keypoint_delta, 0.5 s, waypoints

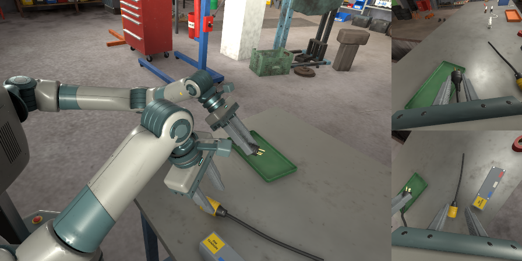R 62 482 406, 39 91 16, -42 33 -85, 50. L 196 518 643, 67 65 -37, -48 0 -88, 33. Camera 599, 2 58 81, 100 -4 0

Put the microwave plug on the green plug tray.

R462486444513459545528489555 L551525532509499512498498496
